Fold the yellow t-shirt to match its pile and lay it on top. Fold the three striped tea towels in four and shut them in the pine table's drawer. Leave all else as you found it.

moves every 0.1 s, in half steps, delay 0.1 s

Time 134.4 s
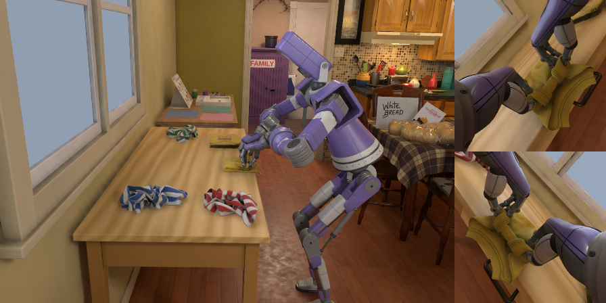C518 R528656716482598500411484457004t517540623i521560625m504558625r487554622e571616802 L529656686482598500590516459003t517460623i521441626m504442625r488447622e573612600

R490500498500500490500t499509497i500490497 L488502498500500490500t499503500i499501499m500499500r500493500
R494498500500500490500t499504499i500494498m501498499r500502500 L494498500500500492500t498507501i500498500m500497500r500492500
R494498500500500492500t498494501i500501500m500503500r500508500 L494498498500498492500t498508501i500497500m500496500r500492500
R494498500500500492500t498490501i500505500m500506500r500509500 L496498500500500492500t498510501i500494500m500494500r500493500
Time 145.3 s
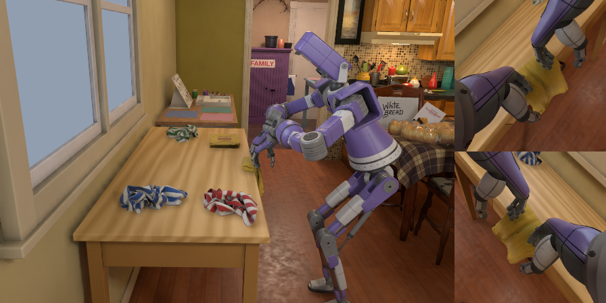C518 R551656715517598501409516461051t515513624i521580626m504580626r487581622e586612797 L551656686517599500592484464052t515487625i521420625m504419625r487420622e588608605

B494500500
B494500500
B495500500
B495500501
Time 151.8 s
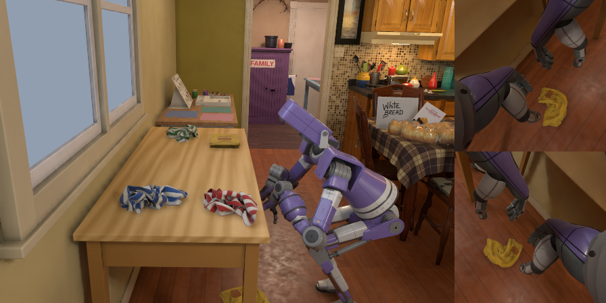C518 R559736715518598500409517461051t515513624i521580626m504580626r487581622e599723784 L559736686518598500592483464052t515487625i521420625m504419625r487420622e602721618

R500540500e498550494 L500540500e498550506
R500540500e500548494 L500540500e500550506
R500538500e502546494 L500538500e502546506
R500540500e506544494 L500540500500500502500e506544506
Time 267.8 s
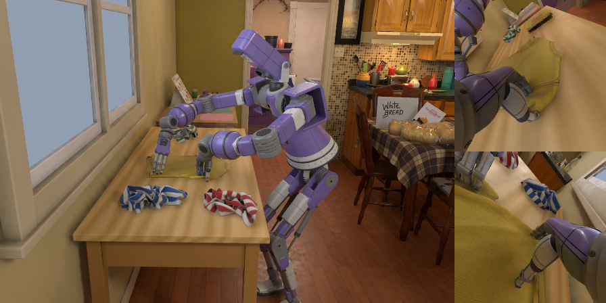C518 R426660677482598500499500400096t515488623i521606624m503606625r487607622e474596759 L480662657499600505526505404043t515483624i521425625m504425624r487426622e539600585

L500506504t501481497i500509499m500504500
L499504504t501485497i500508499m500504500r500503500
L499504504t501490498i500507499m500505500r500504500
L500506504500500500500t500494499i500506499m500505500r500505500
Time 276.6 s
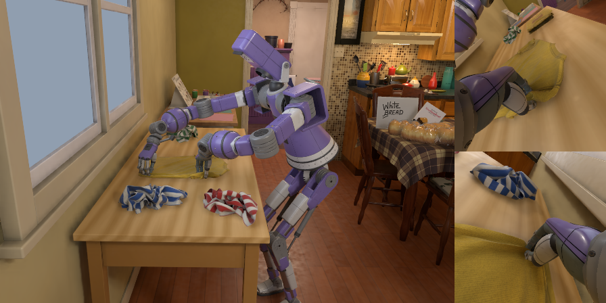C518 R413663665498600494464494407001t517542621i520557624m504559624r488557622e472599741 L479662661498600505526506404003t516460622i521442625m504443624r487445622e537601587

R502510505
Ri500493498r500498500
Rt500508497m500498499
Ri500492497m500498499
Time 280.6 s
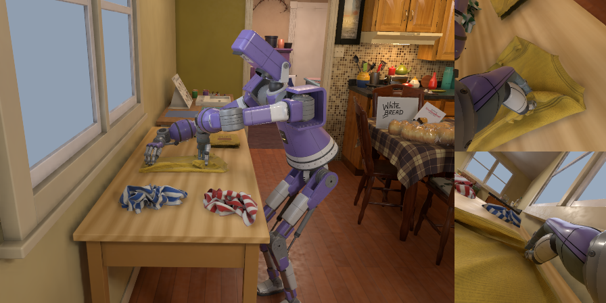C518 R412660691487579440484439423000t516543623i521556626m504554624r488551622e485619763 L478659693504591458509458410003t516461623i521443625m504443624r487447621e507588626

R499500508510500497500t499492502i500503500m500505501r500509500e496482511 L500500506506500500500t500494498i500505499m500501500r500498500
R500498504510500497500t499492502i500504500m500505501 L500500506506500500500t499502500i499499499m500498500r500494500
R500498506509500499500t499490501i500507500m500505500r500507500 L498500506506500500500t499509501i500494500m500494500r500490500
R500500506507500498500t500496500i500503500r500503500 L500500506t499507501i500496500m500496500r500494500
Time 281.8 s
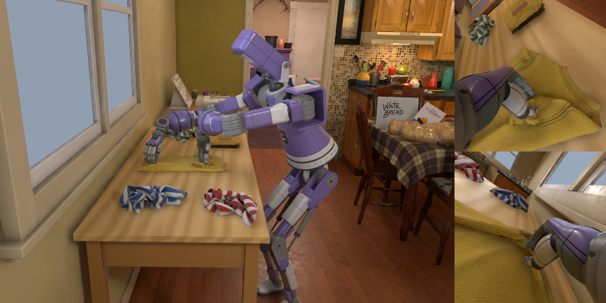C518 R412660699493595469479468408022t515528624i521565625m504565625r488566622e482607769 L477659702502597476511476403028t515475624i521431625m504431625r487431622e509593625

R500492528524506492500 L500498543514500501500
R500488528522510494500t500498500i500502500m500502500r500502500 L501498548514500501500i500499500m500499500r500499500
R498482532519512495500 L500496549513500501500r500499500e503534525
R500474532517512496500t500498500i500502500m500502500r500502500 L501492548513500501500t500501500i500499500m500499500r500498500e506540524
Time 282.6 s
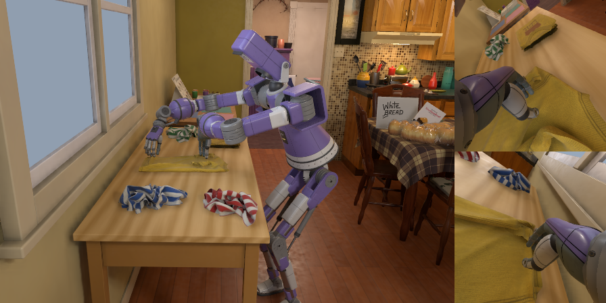C518 R413651712497600494465494406029t515525624i521569625m504569625r488570622e482594777 L477655718500600493514493401034t515477624i521429625m504429625r487428622e509600629

R524456520505502498500t500498500i500502500 L501460496504486500500
R527458519t500498500i500502500m500502500r500502500 L500458489504484501500
R528460517503500499500t500498500 L501460477504484501500
R526460515t500498500i500502500m500502500r500502500 L501462466502484501500
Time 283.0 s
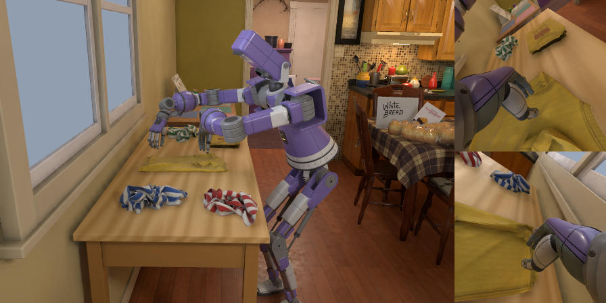C518 R417643716498600497464497407033t515523624i521571625m504571625r488572622e485590782 L478648717500600496523496403034t515478624i521428625m504428625r487428622e509598626

R525466512501500498500r500501500 L499466459502484501500
R523472511t500498500r500501500 L499468454502486501500
R522478511503500499500i500501500 L499474452503488499500e516482455
R520482508i500501500m500501500r500501500 L500476451503488499500
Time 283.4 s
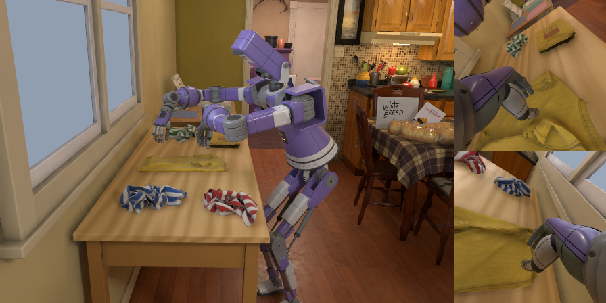C518 R423635719499600498464498407037t515521624i521573625m504573625r488573622e489587788 L478639708500600498535498406034t515478624i521428625m504428625r487428622e512593615

R519484506 L501478449502490501500
R518488503t500499500i500501500m500501500r500501500 L500480451500490500500
R517490505501500498500r500501500 L499480448500492500500
R517492505t500498500i500501500m500501500r500501500 L499482448500492500500
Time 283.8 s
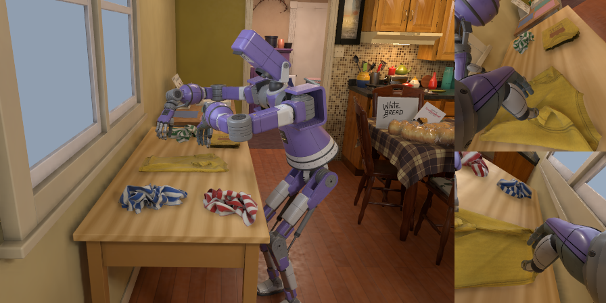C518 R427632720499600499464499407039t515520624i521574625m504574625r488574622e491585790 L478635699500600499541499409034t515478624i521428625m504428625r487428622e516592608

R516494502t500499500r500501500 L497484447502492501500
R517496500 L498484450502492501500
R513498501 L499488459500494500500
R508498501 L498492471500496500500
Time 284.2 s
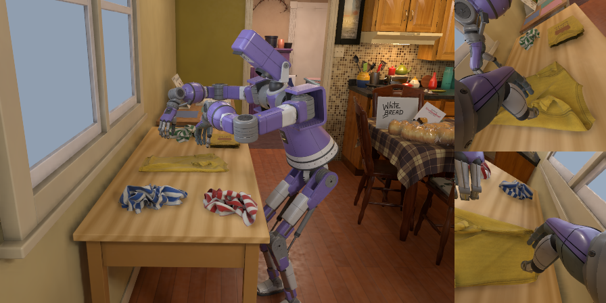C518 R430631721500600499464499407041t515519624i521575625m504575625r487575622e492585792 L477632688499600500547500412034t515478624i521428625m504428625r487428622e521590600

R504500501 L499496487
hold
hold
L500500500
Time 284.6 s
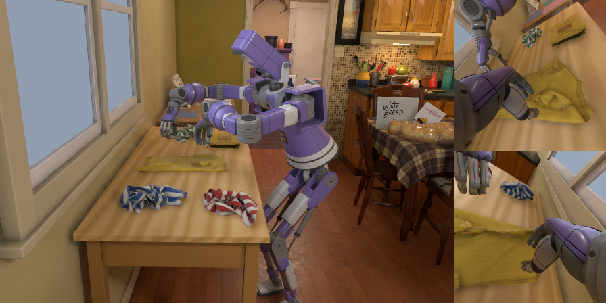C518 R431631721500600499464499407041t515519624i521575625m504575625r487575622e493584793 L477631684499600500548501412034t515478624i521428625m504428625r487428622e523590597

R501500498
R500500496 L499500497500498500500 B500500499
R498500493502498501500 L500500496 B500500497
R497500490 L500500494 B500500496
R498500488500498500500 L501500492500498500500 B500500494
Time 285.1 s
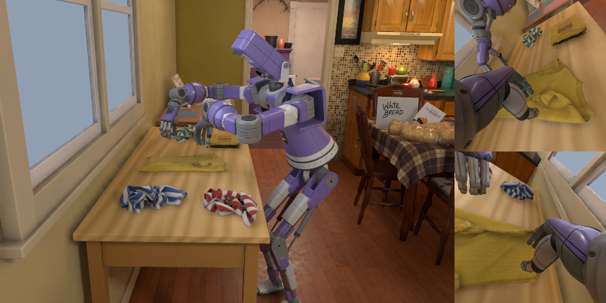C518 R431631721500600500464500407041t515519624i521575625m504575625r487575622e493584793 L477631684499600500549501413034t515478624i521428625m504428625r487428622e523590597

R499500487 L502500490 B500500493
R498500484500496500500 L502500488500496500500 B500500492
R497500480 L503500486500496500500e509492488 B500500491
R496500475500496500500 L502500484500496500500 B500500489
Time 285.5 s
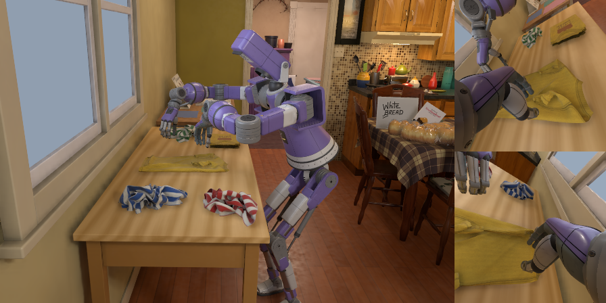C518 R431631721500600500464500407041t515519624i521575625m504575625r487575622e493585792 L477631684499600500549501413034t515478624i521428625m504428625r487428622e522589596

R496500475500496500500 L502500482500496500500 B500499488
R497500473500494500500 L503500480500494500500 B500499487
R497500472500494500500 L503500480500494500500 B500500486
R496500467500494500500 L503500478500494500500 B500500485
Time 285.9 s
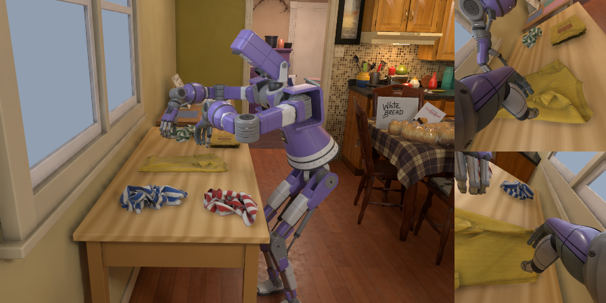C518 R431631721500600500464500407041t515519624i521575625m504575625r487575622e493586792 L477631684499600500549501413034t515478624i521428625m504428625r487428622e521589596

R495500463500494500500 L504500474500494500500 B500500483
R495500463500492500500e480500477 L504500474500494500500 B500500482
R494500463500492500500e476494474 L504500474500492500500 B500500481
R495498459500492500500e477498473 L504500472500492500500 B500499481
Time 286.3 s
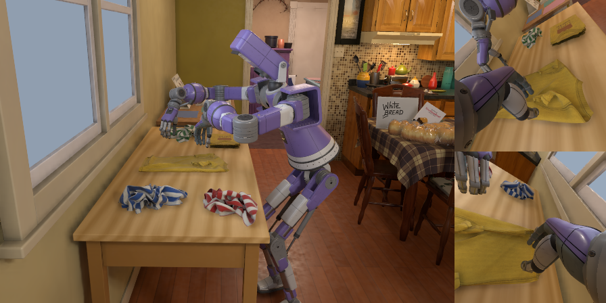C518 R431631721500600500464500407041t515519624i521575625m504575625r487575622e493587792 L477631684499600500548501412034t515478624i521428625m504428625r487428622e520589595

R495500455500492500500 L506500470501492498500 B500499480
R495500455500492500500 L504500468499492498500 B500499479
R495502453500492500500 L506500466498492500500 B499500478
R494498452500492502500 L505500466500490500500 B499500477
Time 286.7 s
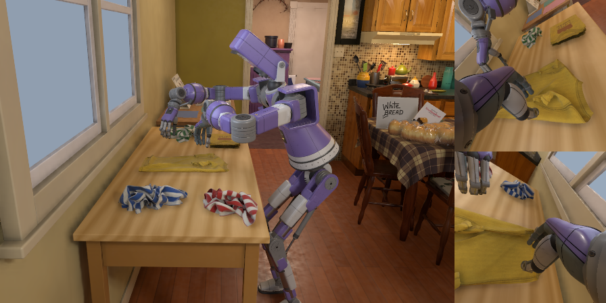C518 R431631721500600500464500407041t515519624i521575625m504575625r487575622e494587791 L477631684500600500548500412034t515478624i521428625m504428625r487428622e517589594

R494500450500490500500 L507500467500490500500 B500500477
R493500448500490500500 L507500465500490500500 B500500476
R493502448500490500500 L504502464500490500500 B500499475
R494500448500490500500 L505500464500490500500 B500499475
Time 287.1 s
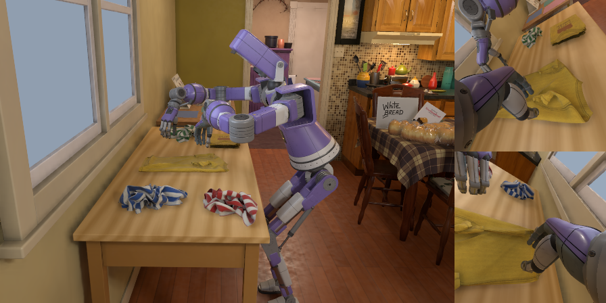C518 R431631721500600500464500407041t515519624i521575625m504575625r487575622e495588790 L477631684500600500549500413034t515478624i521428625m504428625r487428622e516589593

R495498447500490500500 L507498463500490500500 B500499474
R492500445500490500500e476498463 L506500462500490500500 B500500474
R493500445500490502500e475496463 L506500460500490500500 B500500474
R492500445500490502500e475496462 L505500462500490500500 B500500474
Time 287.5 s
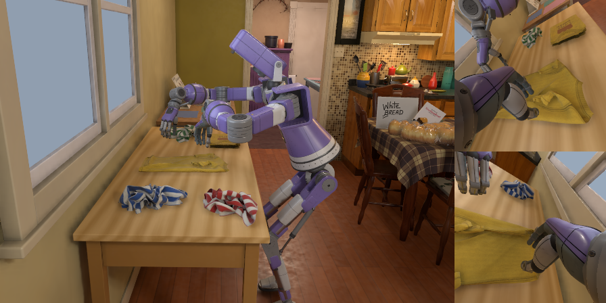C518 R431631721500600500464500407041t515519624i521575625m504575625r487575622e496588789 L477631684500600500548500413034t515478624i521428625m504428625r487428622e514588593

R493500446500490500500 L506500462500490500500e530488474 B500499474
R494500446500490500500 L505502462500490500500 B500499474
R493498446498490500500 L505500462500490500500 B500500474
R492500446500490500500 L506500462500490500500 B500500474
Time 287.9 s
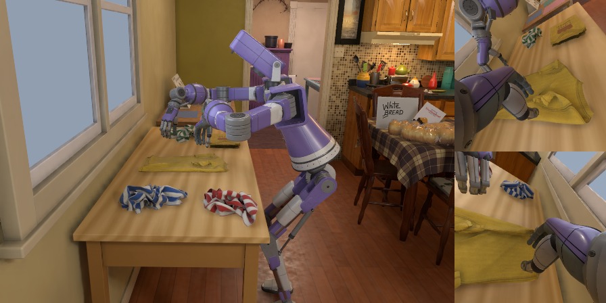C518 R431631722500600500464500407041t515519624i521575625m504575625r487575622e497588787 L477631685499600500548501412034t515478624i521428625m504428625r487428622e512587592

R493500444500490500500 L507500462500490500500 B500500474
R494500446500490500500 L507500462500490500500 B500499474
R493500446500490500500 L506500462500490500500 B500499474
R494500448500490500500 L505500464500490500500 B500499475
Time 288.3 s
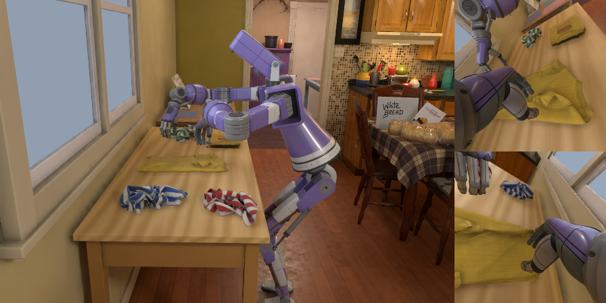C518 R431631722500600500463500407041t515519624i521575625m504575625r487575622e499588785 L477631685499600501548501412034t515478624i521428625m504428625r487428622e512586592

R493500446500490500500 L505500463500490498500 B500500475
R494500448500490500500 L506500465500490498500 B500500476
R494500450500492500500e483492462 L506500465498492500500 B500500477
R493500453500492502500 L505500467498492500500 B500499477
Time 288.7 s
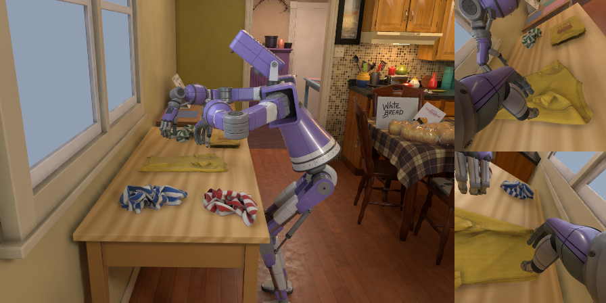C518 R431631722501600500463500407041t515519624i521575625m504575625r487575622e501588782 L477631685500600500548500412034t515478624i521428625m504428625r487428622e511585592

R493500455500492502500 L505500467500492500500 B500499477
R494500456500492500500 L505500469500490500500 B500500479
R495500456500492500500 L504500471500492500500 B500500479
R495500458500492500500 L504500471500492500500 B499500480
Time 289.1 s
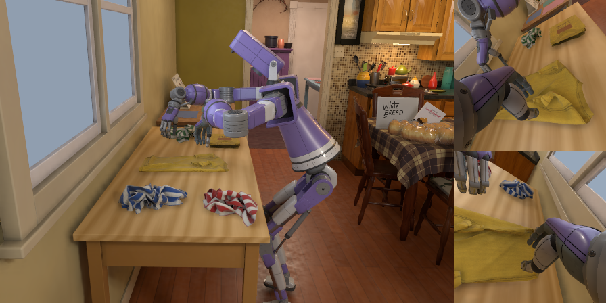C518 R431631722500600500463500407041t515519624i521575625m504575625r487575622e502588779 L477631685499600500548500412034t515478624i521428625m504428625r487428622e510583592

R495500460500492500500 L504500472500492500500 B499499481
R495498464500492500500 L504500474500494500500 B500500483
R495498466500494500500 L504500476500494500500 B500500484
R493500467500494500500 L502500477500494500500 B500500484
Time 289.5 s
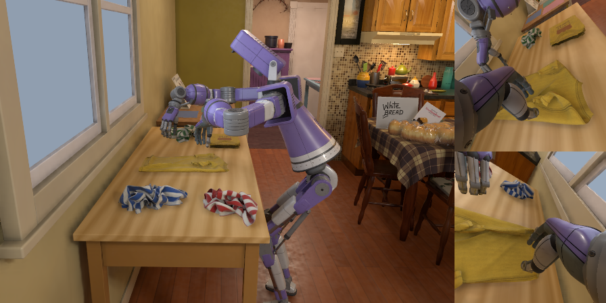C518 R432631722500600500463500407041t515519624i521575625m504575625r487575622e504587776 L477631685500600500548500412034t515478624i521428625m504428625r487428622e511582592

R495500468500494500500 L502500479500494500500 B500499485
R496500474 L503500482500496500500 B500500487
R497500476500496500500 L503500482500496500500 B500500488
R497500476501496502500 L503500482500496500500 B500500489
